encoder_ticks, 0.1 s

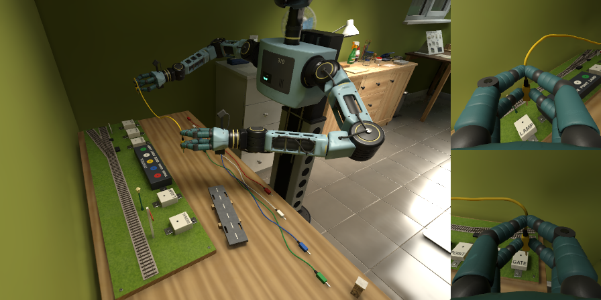R joints 24 86 -42 107 150 17 18, 607 -411 223, 98 9 -15, 11 -99 11, 0, tips 19 -3 130, 19 6 132, -19 10 131, -19 -11 131. L joints 35 63 -54 114 142 16 -5, 595 168 224, 88 -48 -1, -46 -83 -31, 0, tips 19 4 130, 19 -5 132, -19 -10 131, -19 11 130. Torso joints 679. Base. Camera 818 783 605, -43 -72 -55, -87 50 3
2326,3024,1574,3269,3757,2236,2248,0,19,-3,130,19,6,132,-19,10,131,-19,-11,131,2448,2762,1439,3349,3660,2233,1987,0,19,4,130,19,-5,132,-19,-10,131,-19,11,130,679,0,0,2048

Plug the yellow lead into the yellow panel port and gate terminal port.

2405,2840,1571,3128,3772,2236,2198,0,19,27,108,19,-38,90,-19,-33,94,-19,33,94,2502,2569,1405,3256,3736,2472,1932,0,19,-26,109,19,40,91,-19,33,96,-19,-30,97,679,0,0,2048
